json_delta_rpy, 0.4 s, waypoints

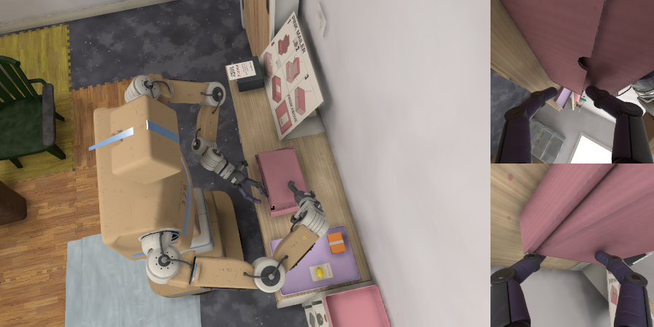R 529 -61 90, 9 62 -78, -69 60 40, 68, tips 0 -45 146, 0 40 146. L 379 -51 66, 64 -69 -34, 48 2 88, 39, tips 0 27 146, 0 -29 146. Base. Camera 298 -492 1506, 3 38 -92, 98 -20 -5

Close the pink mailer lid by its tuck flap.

{"right": {"position": {"x": 0.1, "y": -3.2, "z": -5.6}, "rotation": {"roll": -2.7, "pitch": -0.8, "yaw": 0.7}, "grip": 0.53, "thumb": {"thumb_x": 0.0, "thumb_y": 2.0, "thumb_z": 0.1}, "index": {"index_x": 0.0, "index_y": 0.5, "index_z": 0.5}}, "left": {"position": {"x": -6.2, "y": 25.5, "z": 3.8}, "rotation": {"roll": -0.5, "pitch": -1.4, "yaw": -0.3}, "grip": 0.23, "thumb": {"thumb_x": 0.0, "thumb_y": -4.5, "thumb_z": 0.1}, "index": {"index_x": 0.0, "index_y": 5.4, "index_z": 0.0}}}
